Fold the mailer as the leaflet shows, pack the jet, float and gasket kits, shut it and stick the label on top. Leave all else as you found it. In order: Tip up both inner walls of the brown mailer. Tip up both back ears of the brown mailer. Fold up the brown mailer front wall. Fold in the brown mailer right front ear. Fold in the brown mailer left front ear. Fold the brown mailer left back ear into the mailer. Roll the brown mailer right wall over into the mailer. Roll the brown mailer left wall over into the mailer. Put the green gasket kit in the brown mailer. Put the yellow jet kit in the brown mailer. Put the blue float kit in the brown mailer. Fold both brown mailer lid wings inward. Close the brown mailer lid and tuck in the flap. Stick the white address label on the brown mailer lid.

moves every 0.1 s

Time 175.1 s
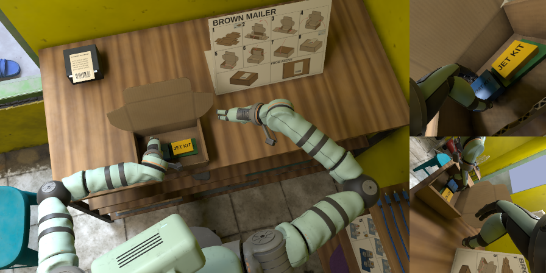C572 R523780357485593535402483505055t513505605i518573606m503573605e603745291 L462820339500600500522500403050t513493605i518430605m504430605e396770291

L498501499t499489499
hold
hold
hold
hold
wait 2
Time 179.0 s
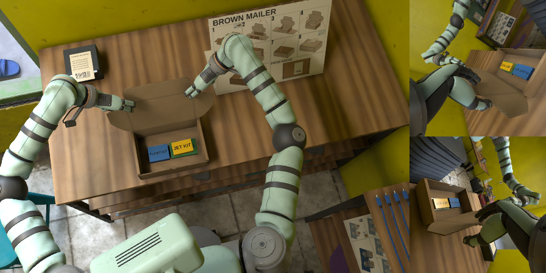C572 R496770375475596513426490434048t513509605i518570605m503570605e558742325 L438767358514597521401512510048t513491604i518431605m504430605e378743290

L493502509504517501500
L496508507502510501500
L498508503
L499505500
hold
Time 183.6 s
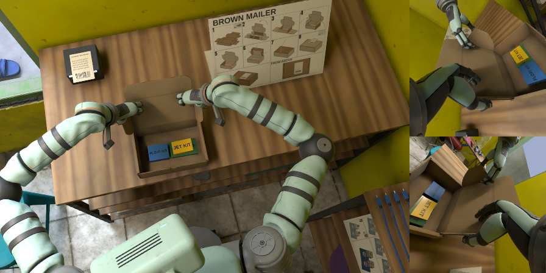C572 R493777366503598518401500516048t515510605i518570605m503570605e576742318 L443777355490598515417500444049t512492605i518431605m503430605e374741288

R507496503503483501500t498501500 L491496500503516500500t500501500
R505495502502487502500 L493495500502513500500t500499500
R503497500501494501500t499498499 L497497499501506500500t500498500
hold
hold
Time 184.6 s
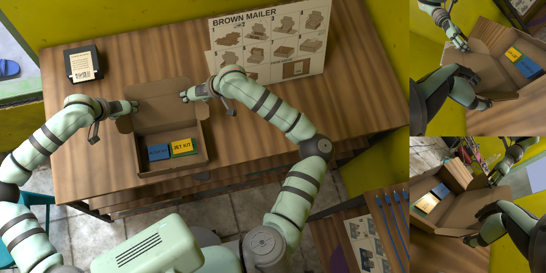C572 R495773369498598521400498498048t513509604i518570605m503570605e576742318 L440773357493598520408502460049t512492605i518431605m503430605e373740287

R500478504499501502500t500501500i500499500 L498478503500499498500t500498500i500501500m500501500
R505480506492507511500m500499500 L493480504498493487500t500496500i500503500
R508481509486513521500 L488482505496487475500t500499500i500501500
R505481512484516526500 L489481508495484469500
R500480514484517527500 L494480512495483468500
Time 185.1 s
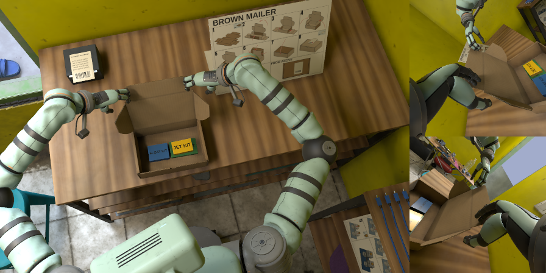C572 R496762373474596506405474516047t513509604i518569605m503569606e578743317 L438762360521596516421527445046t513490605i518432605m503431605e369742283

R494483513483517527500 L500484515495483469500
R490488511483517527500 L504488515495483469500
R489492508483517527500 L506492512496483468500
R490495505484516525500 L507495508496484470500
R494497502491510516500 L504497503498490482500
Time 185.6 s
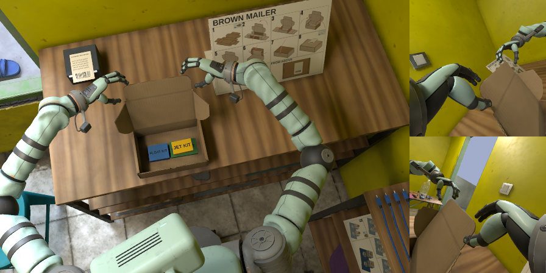C572 R491756378434575493434447553047t513510604i518569605m503569605e579753314 L440756367563575521462553424046t512490605i518432605m503431605e368754278

L502498500500496493500
R500499498500501501500
hold
hold
R499499502499500500500 L500500503498501500500
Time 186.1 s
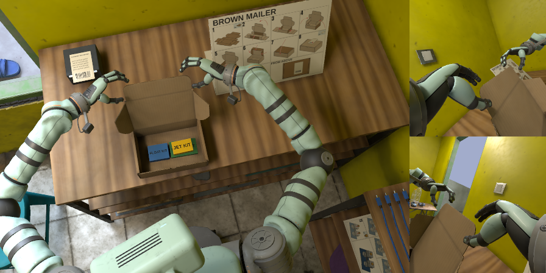C572 R490756379427568493442444560047t513510604i518569605m503569605e580755313 L441756368569568525473556422046t512490605i518432605m503431605e368756278

R498501504498501500500 L501502507497502500500
R496508500498501499500e497500502 L504507504
R493513495e499504500 L508513498e504505502
R493514492500500500500e498508499 L509514495
R493514492 L508513495
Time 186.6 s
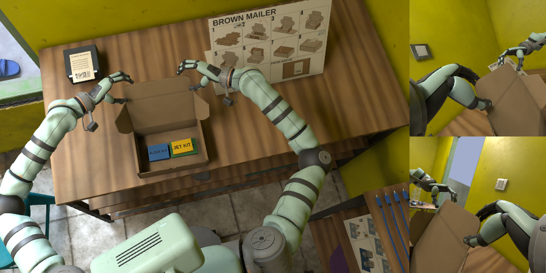C572 R487761379427568492443446562047t513510604i518569605m503569605e579757313 L444761370570568522472554421046t512490605i518432605m503431605e370758279

R493512493 L508511495
R495509494502498500500 L507509496501502501500
R495504496511489498500 L506505498509512506500
R495499497521480497500 L506500499519521510500
R497497495527483501500 L504497496525517509500
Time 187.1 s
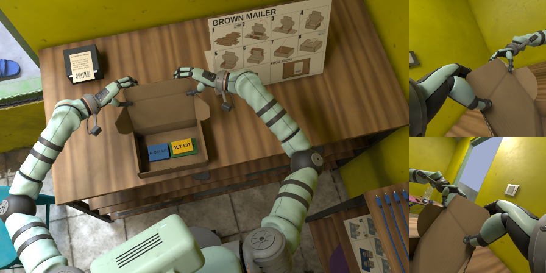C572 R484766376430571492433439542047t513509604i518569605m503569605e573763314 L448766369567571520455561435047t513491605i518432605m503431605e376765281

R500497491529490505500 L503497492529509506500
R502498489529494506500 L503498489530506505500
R502499489529495506500t497501500 L503499488530505506500t498498500
R501501490529495505500e491521490 L502501490529505506500t497498499
R500503491529494504500t496501501e490519491 L502503492529506507500t496498499
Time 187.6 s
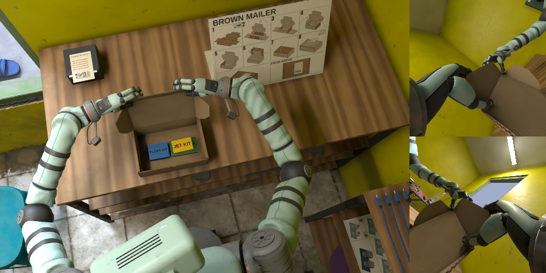C572 R485765372423560519438422493047t515510604i517569605m503569605e569776308 L449765364563561548440578481047t516490605i517431605m503431605e383779276

R500504491529494503500t495501501e489518492 L502503492529506508500
R500504491529495503500i501499501 L502504492529505509500t495500500
R500504491530496502500t496499500 L503504491528504509500t495500500
R500505491530496501500t496499499 L503505491528504510500
R500506492529497500500 L502506493527503511500t496501500i501499500
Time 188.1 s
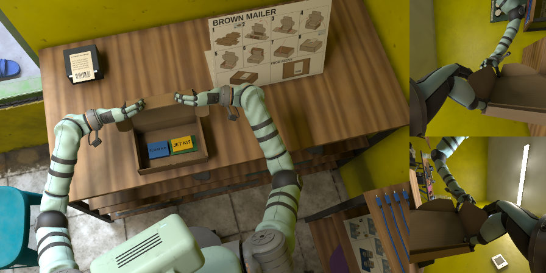C572 R485767368417539540444436447044t513511605i517568606m503569605e564785303 L450767361560539570427563527045t513489604i517432605m503431605e390788273

R500507493529498499500i502500500 L502508494526501511500
R499509493529500498500t496498499i502500499 L503508495526500512500i502499501
R498509494528502498500i502501499 L503509495526498513500t497503501
R498509495526504497500t498498500 L503509496523495513500
R498509496523506496500t499497500 L503509497520494512500t498504501i501500500
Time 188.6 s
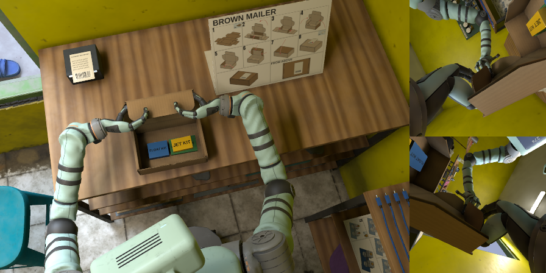C572 R485772366419515557441473423044t511511604i518567605m503569605e560793297 L451772359551515585415526546045t511488605i518431606m503431605e396795268

R498505498514505497500i502502500 L502505499512496508500t499504500
R499501500502501498500t499497501 L501501501502499502500
R499495502487496500500t498497501 L500494503488503494500t499505500
R500489504473494503500t498496501i502502501 L498488504476506487500
R501486506464496503500 L497485505468505484500t499504500
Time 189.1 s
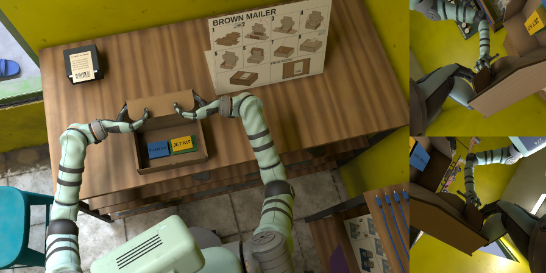C572 R485771366418519554443466425048t512509605i518569605m503569605e560791299 L451771359553519583417533545048t512491605i518431606m503431605e395794269

R501485506461499501500t499499500e513478517 L496485505464502484500i501500499
R502486505464505496500t501499500m500499500e519477514 L495487504465495490500t501497500i499502500m500501500e477478510
R503488505468510491500t502505500i499496500m500498500 L495488503467490497500t502492500i499505500m500503500
R503489505470511488500t502510499i499493499m500497499 L495489503467489500500t502487499i499508499m500504499
R503490505471512487500t502512499i499492499m500497499 L495491504468488501500t501500500i500499500m500499500
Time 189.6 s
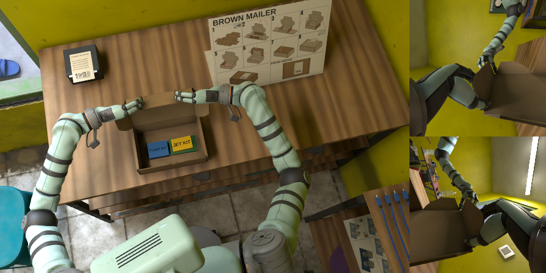C572 R486766370428559537431436467043t512511605i518567606m504567605e571778306 L448766362551559563423564502040t513486605i518435605m503434605e382780274

R504493505476514484500t500498500i500501500m500501500 L494494503472487506500
R505496504482514481500i500504500 L493496502476486511500
R506497504484514479500 L492496501477485514500
R506498505483515478500t500497500 L492498502476485514500t500503500i500498500m500498500
R508503510479516478500t500497500i500503500m500503500 L489504506472483512500t500503500i500498500m500498500
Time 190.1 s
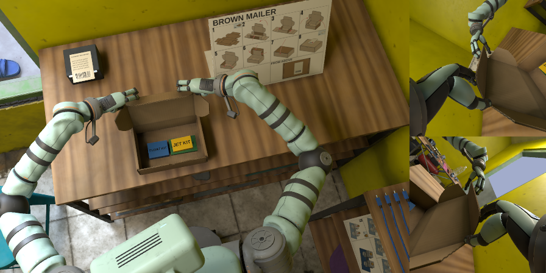C572 R490766373465591524408462511045t512510605i518568605m503568605e579753314 L443766363522591536420538454047t513490605i518431606m503431605e372755282

R509509514476516481500 L486510509469482508500i500497500m500497500
R506514508479511492500t500496500i500504500m500505500 L491514505477488499500t500503500i500497500m500497500
R502516499485506503500m500503500 L498516499487494491500
R499513493487505505500 L503513494490495490500t500502500
R496509490487506503500 L507508492489495493500
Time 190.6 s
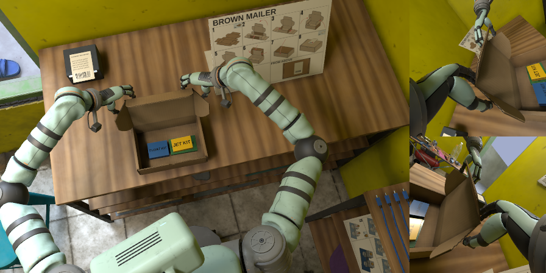C572 R493774375479598494409483537053t512507605i518572605m503573605e574747318 L440774364522598502432517428054t512493605i518428606m503428605e375750287

R494505490490506501500 L509505493491495496500
R493503491494506500500t501500500 L509503494495495498500
R492500491497506500500 L509500495498495498500
R493498491499506502500 L509499494500495498500
R495498487503504504500t502502500 L509498489504496498500t502498500
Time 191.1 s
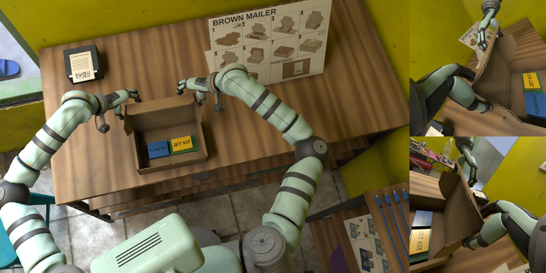C572 R490776371477596486414487549056t511504604i518573605m503573605e575747318 L444776361527596495440513421056t511496604i518428606m503427605e376750287

R497497482507501505500t503502500 L509497484509498498500
R501499473513498508500t504503500 L508499475515501497500t503497500
R505501466518497511500 L508501467520503496500t503496500
R506504464520496512500t504504500 L507504464523505496500t504496500e485534467
R506508465520494512500t505505500 L506509464523506497500t504495501
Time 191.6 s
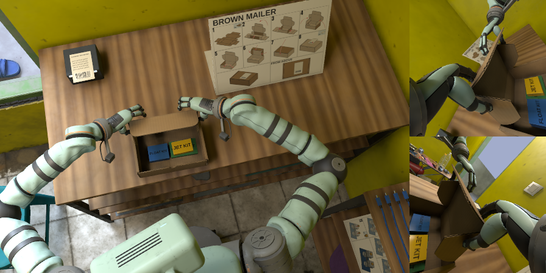C572 R490776358463593507417463542057t511503604i518573605m503573605e589754306 L449776350532593520440536428057t511496604i518428606m503427605e367761274

R506514467519493511500t505505501 L506513467522506497500
R506517469519493510500t505505501 L505517469522507498500t504495501
R506521472520492509500 L504521471522508499500t504495500
R506523475519492508500 L503522474521508499500t504496500
R506519482515493506500t503504500 L501519480517507500500
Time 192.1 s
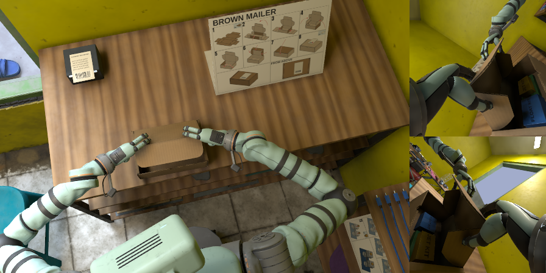C572 R494785343443576532423437512054t514506605i518573605m503573605e598770286 L452785334539576551434562458054t513494605i518427606m503427605e364777253

R504514489511495504500 L500514487511505501500i499500500
R502508495t502503500 L500508494505503500500
Rt501503500i499499500 Lt502498500
Rt501502500
Rt500502500
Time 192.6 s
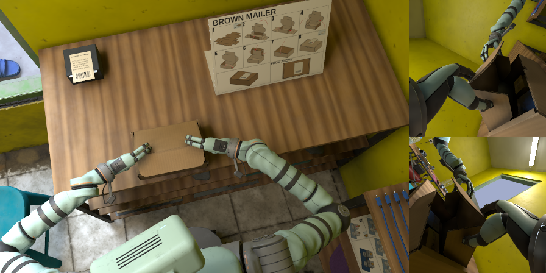C572 R495790339438569537426433499053t515507605i517573605m503573605e596779278 L452790330542569559432567471054t514493604i517426605m503427605e363777250

R500499499500500499500t500501500 L500499499499499501500t501499500
R504496497496504494500t499501500i501500500 L498496495494497507500i501501499
R506493496493508490500t499499500i501501500m500502500e520450520 L496494491488493512500t500502500i501499499m500497500
R502490500493504491500t500492500i501508500m500508500e509461522 L498491492479489515500t500503500i501498500
R495488507495499493500t499488500i500510500m500510500 L502489494471485517500t499504500
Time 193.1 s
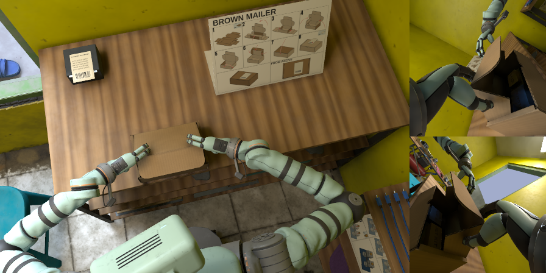C572 R497788338448578535419442509056t513506605i518575605m503575605e601764285 L451788327525584547426549453057t514494604i518425605m503426605e365777254

R492487512495496493500 L503488496468484518500
R489488514495495492500 L503488497468483517500t499503500i501500500m500498500
R476491523494494490500 L500489497465480511500t499503500i500498500m500497500
R461494532492493488500 L498490496463477504500
R451501535492492487500 L502492497470479497500t499504500i500496500m500496500
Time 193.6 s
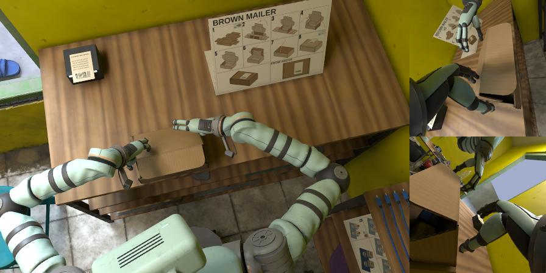C572 R486784350461589521409459506075t513495604i518583605m503583605e587759306 L451784324498599487446488417065t513499605i518420605m503422605e372755282

R448510533492491486500 L509494498480483493500
R454521525492491486500 L518497499488485490500
R464530517492492487500 L527499501495486489500t500501500
R478534508492492487500 L533501501501489491500i500500501
R488534501492491486500 L536502502505493494500
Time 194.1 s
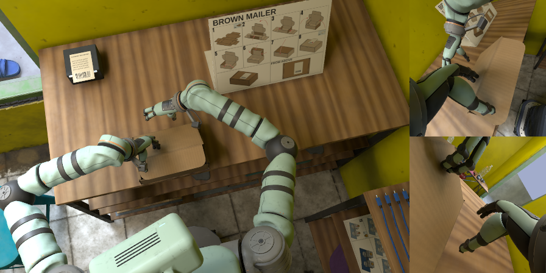C572 R465798362484599500401484494075t513495604i518583605m503583605e554758323 L463783324521593470467478408071t513502604i518418605m503419605e379754288

R494529498493491487500 L531503501512497496500
R497521497493492488500 L523505500518500497500i500501500e513526498
R499512495496496492500 L513509497524502496500i500502500
R500505495499499497500 L505512494528504495500
R500501496 L502511495528508495500
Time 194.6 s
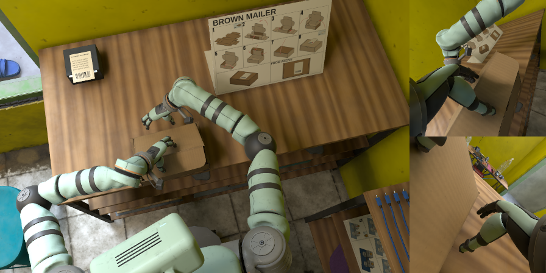C572 R464809360502599489401500484075t513495604i518583605m503583605e541758325 L474787325529596504467514407072t513503604i518419606m503419605e384769285

L502509499526511497500
L502508502523515501500t500498500
L502506505520519504500
L502506506519520505500t498497501e486488496
L502506505517519506500
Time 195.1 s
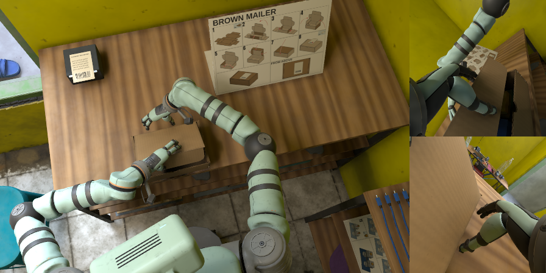C572 R464809360502599490401500484075t513495604i518583605m503583605e541758324 L476791327533589533442546433073t515504604i517419605m503419605e377773276

L502508501513515506500
L502509497508510505500t496496500
R501498498 L502509496505506503500t497495500i501502500m500501500
Ri501500500 L502509496503504501500t497492501i501505501m500503500
L503508495501503502500
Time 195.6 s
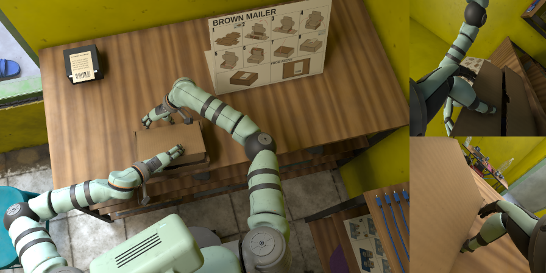C572 R464809360502599490401500484075t512495604i517583605m503583605e542758324 L476796327533586540429550451071t516503605i516418605m503420605e375772275

L503507495498501504500
L503506493491496507500t497496500i502503501
R501498499 L503505492485491511500t497499500m500499500
R501496501 L501504492482492513500t497501500i502501500
R500494503 L498504493482495512500t499505499i501500500m500497500
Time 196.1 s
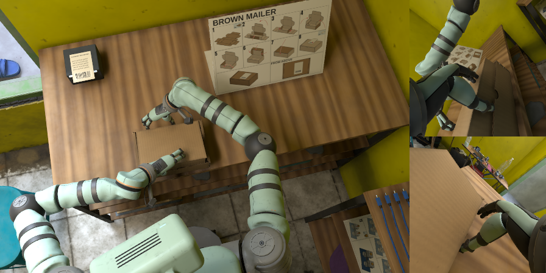C572 R464808360502599490401500484075t512495604i518583605m503583605e541758325 L477800323518596524428529437066t513498605i517418605m503422605e380768282

R499488504 L497505495482497512500i501501500
R499481504 L496504497483498512500
R499475503 L497504498485499511500i500503500
R499472502 L499504498487500510500
R500471500 L500504499491500506500i500501500
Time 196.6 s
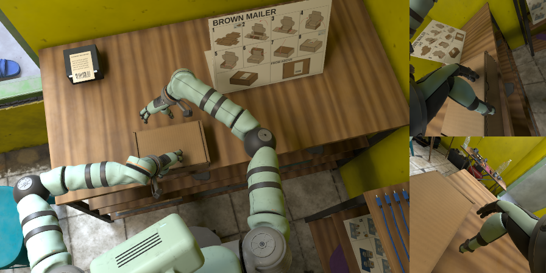C572 R463798363502599490401500484075t512495604i518583605m503583605e540753326 L475803321497600494428494431071t513502604i518420605m503417605e386756293

R500472499 L500503500495500503500i500499500
R500482499 L500503499497500502500m501502500
L500503499498500501500m501502501
Lm501503501
L500503498499500501500
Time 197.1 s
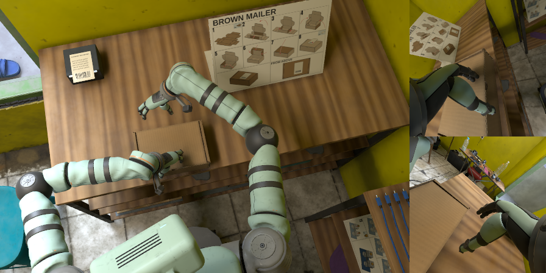C572 R463791363501599490401500484075t512495604i518583605m503583605e541749327 L475804321494599490428489431072t513503604i518419605m503418604e388755294

Lm501503502
hold
hold
Lm501503502e502521493
Le506543485
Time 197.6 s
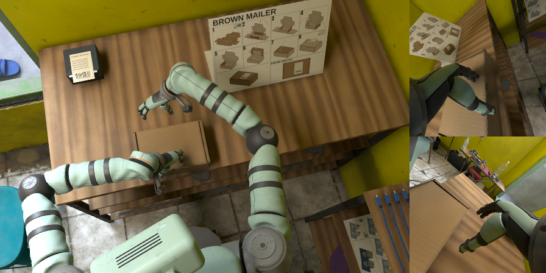C572 R463791363501599490401500484075t512495604i518583605m503583605e541749327 L475804321494599490428489431071t513503604i518419605m503419605e388758293

Le511551481
Le517552479
Le523550476
Le529547474
Lm501504501e527536478
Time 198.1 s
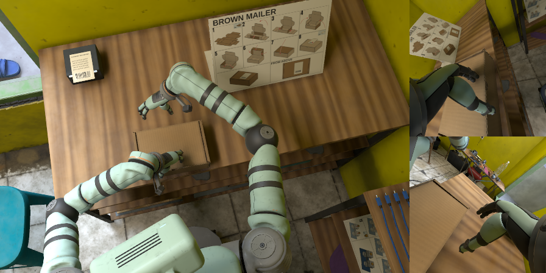C572 R463791363502599490401500484075t512495604i518583605m503583605e541749327 L475804321494599490428489431071t513503604i518419605m503419605e398784281

hold
hold
L498494500
L494485501499500500500m502504501
L482480501501499499500m501500500e487494501
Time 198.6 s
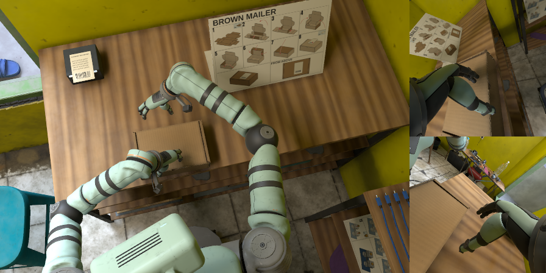C572 R463791363501599489401500484075t512495604i518583605m503583605e541749327 L473800322495599490428489431070t513503604i518419605m504422606e401787280

L468479500503498498500m500498499e476497492
L458481495505496496500m499497499e466499482
L452484491506495496500e461501473
L453486492505496496500e465501470
L457488494505497496500e471501470
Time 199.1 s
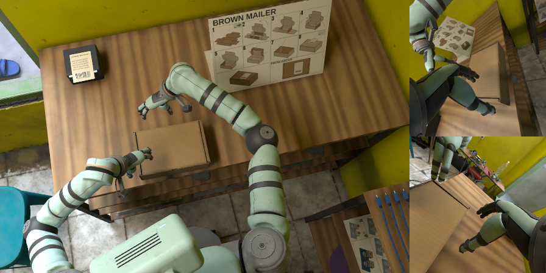C572 R463791363502599490401500484075t512495604i518583605m503583605e541749327 L449791319503600499433501426071t513503604i518419605m504419605e383786269

L465490492505497497500e476501472
L474492488504497498500e481501475
L485494485503497499500e488501481
L494495484502498500500e493501486
L499497487e496501492
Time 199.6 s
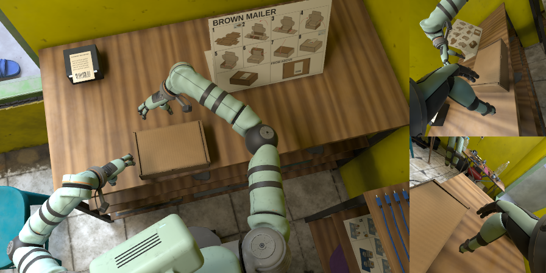C572 R463791363502599490401500484075t512495604i518583605m503583605e541749327 L439788313505600506437508423071t513503604i518419605m504419605e374787256

L501498491501499500500
hold
hold
hold
hold
B500501499
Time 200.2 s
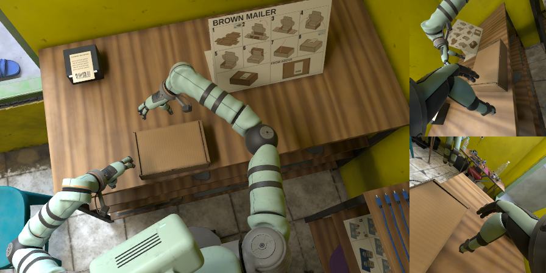C572 R463791363502599490401500484075t512495604i518583605m503583605e541749327 L439788311505600507437509423071t513503604i518419605m504419605e374787254

B497507490
B493520475
B490533459
B487543446
B486550438
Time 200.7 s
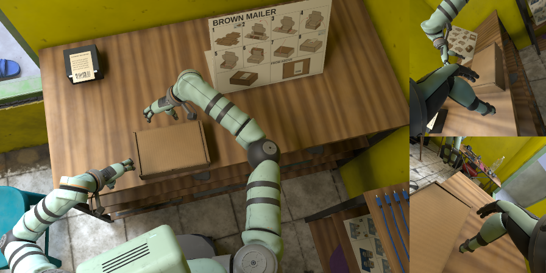C572 R468791358500599489400500496075t512495604i518583605m503583605e540749313 L438788309506600506429508431071t513503604i518419605m504419605e365787260

B485552436
B486548440
B488540449
L504499500 B492529462
B495516479
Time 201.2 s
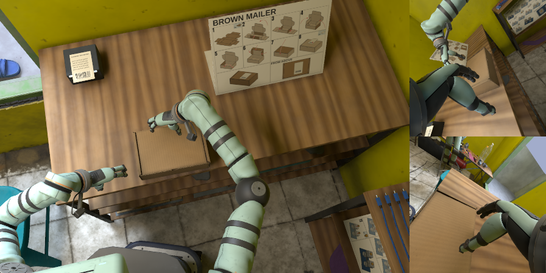C572 R471791348499599490401500517075t512495604i518583605m503583605e534749290 L432788307508600505416509447071t513503604i518419605m504419605e353787275

hold
hold
hold
hold
hold
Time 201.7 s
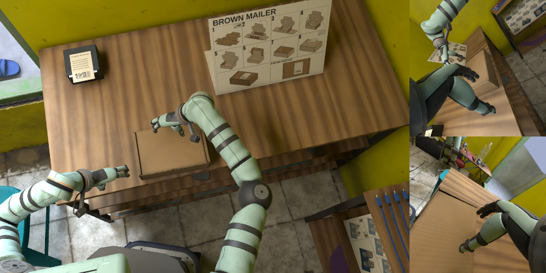C572 R473791348498599490402500518075t512495604i518583605m503583605e534749288 L433788307507600505415508448071t513503604i518419605m504419605e352787275

hold
hold
hold
hold
R507494499500499500500t500506500i500494500m500494500 L501493507500499501500t500494500i500506500m500506500
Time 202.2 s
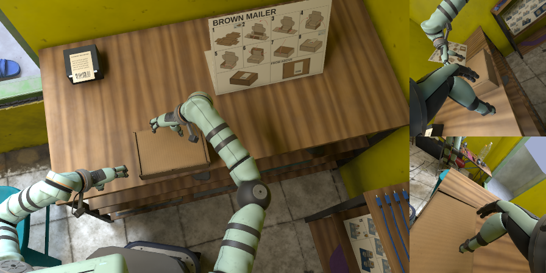C572 R472791348498599490402500518075t512495604i518583605m503583605e534749288 L433788307507600505415509448071t513503604i518419605m504419605e352787275

R514491500501497500500t500511500i500488500m500489500 L501488518500497502500t500488500i500511500m500511500
R526494503502495500500t500512500i500488500m500488500 L500490533501493502500t500488500i500512500m500512500
R536499505503494500500t500511500i500488500m500488500 L499495545503489502500t500488500i500512500m500512500e513497513
R540500505504492500500t500511500i500488500m500488500 L496498550507485501500t500489500i500512500m500512500e515505506
R540500505505492500500t500511500i500490500m500489500 L491499550511482500500t500489500i500512500m500512500e512508500
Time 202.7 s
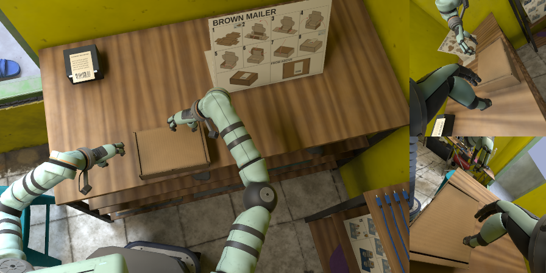C572 R487789351499600494400499507045t513509605i518567605m503567605e538748287 L432785327503600509425509435041t513488605i518435605m504435605e357784283

R534503504504493500500t500509500i500495500m500495500 L484497542515479498500t500490500i500505500m500505500e507512492
R528504502503494499500t500503500i500497500m500496500 L479495534518477496500t500495500i500505500m500505500e504517485
R522504501502496499500t500503500 L477495529520476494500t500497500i500503500m500503500e503519481
R517503502502498499500t500502499i500496499 L478497527520476494500t500500499i500502500m500501500
R512501501t500502500i500499500 L480502530519477493500t500495499i500504499m500502499
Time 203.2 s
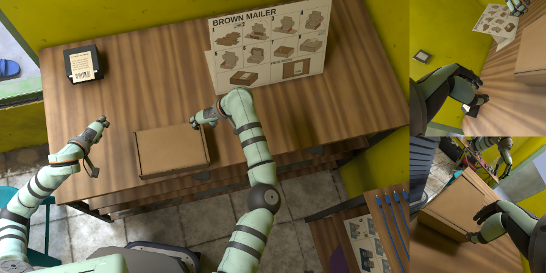C572 R502792353499600500400499498029t513518605i518560605m503560605e540748286 L421783348500592540459537417023t513479604i518443605m504443605e359791276

R508499500 L482506534519478492500t499500500i500501500m500501500
L482509537519479492500t500496499i500503499m500502499
L482511539519480492500t501494499i500505499m500503499e515511493
L480512538519481493500t501500500i499500500m499500500e515508497
L479511535519483495500t500498500i500501500m500501500
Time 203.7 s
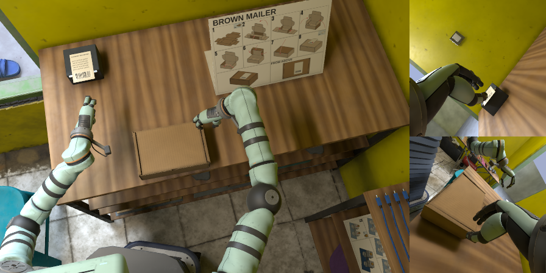C572 R504792354500600500400500498028t513519605i518560605m503560605e540748286 L410788370491573567498567426015t513474603i518448604m503446604e366798271

L480509531518486497500t499503501i500496501m500499501
L482507526516489498500
L485506521512493499500
L488504516508496500500i500499500
R500498498 L491504510t500501500
